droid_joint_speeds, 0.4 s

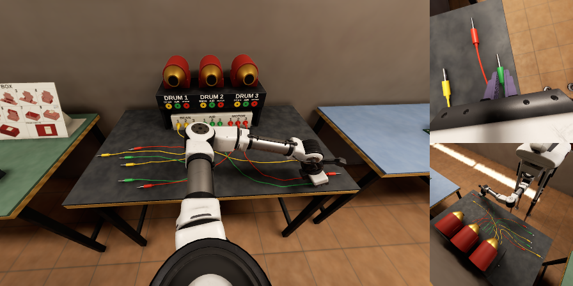R joints -9 90 98 109 -82 -54 -13, 572 -447 816, -1 -49 -87, -100 -1 1, 12. Torso joints 582. Base. Head -4 44. Camera 252 -5 1378, 72 -5 -69, -6 -100 0

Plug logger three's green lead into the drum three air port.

[-0.07, 0.08, -0.10, 0.10, -0.04, -0.08, -0.12, 1.00, 0.000, 0.000, 0.000, 0.000, 0.00, 0.00]
